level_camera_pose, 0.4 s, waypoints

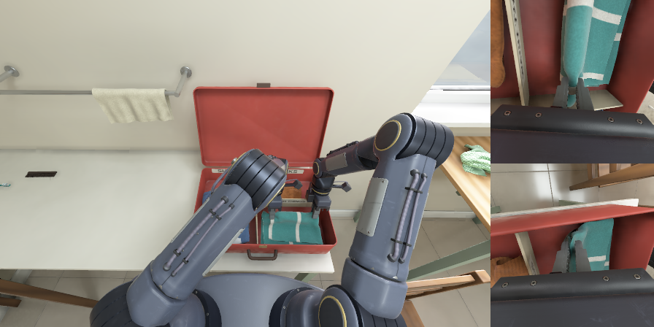R 272 748 364, 0 96 -29, 0 -29 -96, 9. L 103 748 362, 1 96 -29, 0 -29 -96, 11. Base. Head 0 50. Camera 820, 0 77 64, 100 0 0
R568687341500596471500471404009 L526687341501596471500471404011 B500500500 E500500

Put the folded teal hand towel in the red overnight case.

R568694343500598479500479402006 L526694343500598479500479402007 E499500
